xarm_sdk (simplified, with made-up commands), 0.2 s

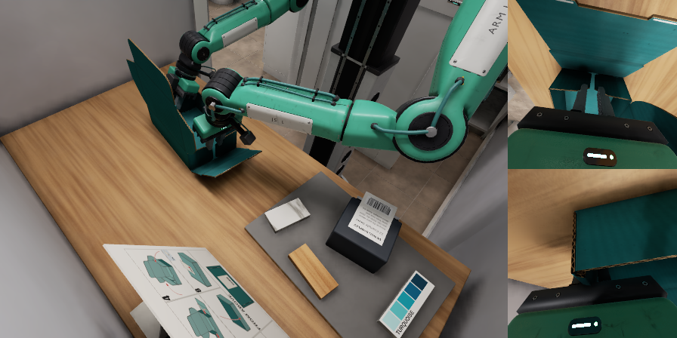R 406 -316 23, 51 -5 -86, 11 99 1, 17. L 421 -81 74, -3 -26 -96, 99 -12 0, 20. Base. Camera 736 354 642, -46 -42 -78, -72 69 6
right.set_servo_cartesian([406.4, -315.7, 23.5, 179.6, 30.7, 173.7])
right.set_gripper_position(129)
left.set_servo_cartesian([421.1, -81.0, 73.6, -179.9, 15.4, 83.4])
left.set_gripper_position(156)
base.move(0.0, 0.0, 0.0)

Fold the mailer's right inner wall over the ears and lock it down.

right.set_servo_cartesian([407.4, -316.0, 11.0, 180.3, 32.3, 173.5])
right.set_gripper_position(117)
left.set_servo_cartesian([420.5, -80.0, 64.3, -179.4, 14.8, 83.6])
left.set_gripper_position(181)
base.move(0.2, 0.0, 0.0)
